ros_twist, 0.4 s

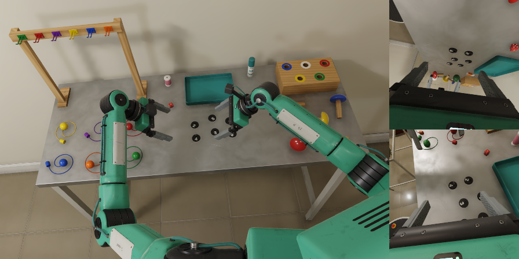R 632 223 101, 0 69 -73, 100 0 1, 110. L 617 403 110, 12 -69 -72, 99 17 0, 110. Camera 1 202 1039, 54 9 -84, 6 -100 -7

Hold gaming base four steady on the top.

finished: true
